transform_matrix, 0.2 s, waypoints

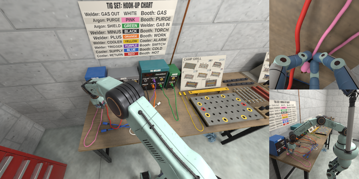R 539 403 34, 17 0 -99, 1 100 0, 3, tips 0 -14 147, 5 4 148, -8 5 144. Base. Head -8 46. Camera 52 199 685, 69 -10 -72, -14 -99 0
matrix: -0.986 0.006 0.169 0.539 0.007 1.000 0.001 0.403 -0.169 0.002 -0.986 0.034; gripper: 0.003; thumb: 0.000 -0.014 0.147; index: 0.005 0.004 0.148; middle: -0.008 0.005 0.144
base: 0.000 0.000 0.000
head: -0.138 0.803

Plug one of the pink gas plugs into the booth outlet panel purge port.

matrix: -0.986 0.006 0.168 0.539 0.007 1.000 0.001 0.403 -0.168 0.002 -0.986 0.043; gripper: 0.000; thumb: 0.000 -0.005 0.143; index: -0.008 -0.005 0.139; middle: -0.003 0.001 0.141
